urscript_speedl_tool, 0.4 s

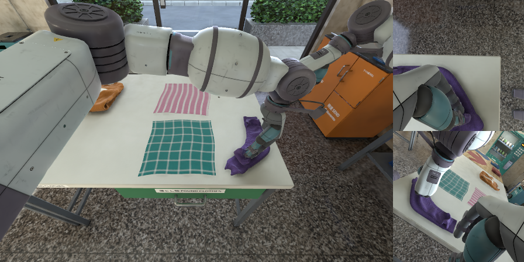R 379 339 497, -1 100 0, -100 -1 -3, 31, tips 21 32 153, 30 83 155, 6 84 154. L 185 434 288, -58 71 -41, -57 -71 -41, 0, tips 19 -50 153, 26 -67 154, 6 -64 154. Base. Head 0 48. Camera 1276, 0 74 67, 100 0 0

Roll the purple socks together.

speedl(in_tool([0.000, 0.000, 0.000, 0.00, 0.00, 0.00]), a=5) # right
rq_move(189) # right
set_thumb([0.000, 0.000, 0.000]) # right
set_index([0.000, 0.000, 0.000]) # right
set_middle([0.000, 0.000, 0.000]) # right
speedl(in_tool([0.000, -0.003, -0.023, 0.00, 0.00, 0.00]), a=5) # left
rq_move(205) # left
set_thumb([-0.005, 0.096, 0.023]) # left
set_index([0.005, -0.069, 0.015]) # left
set_middle([-0.002, -0.049, 0.009]) # left
set_base([0.000, 0.000, 0.000])
set_head([0.00, 0.00])
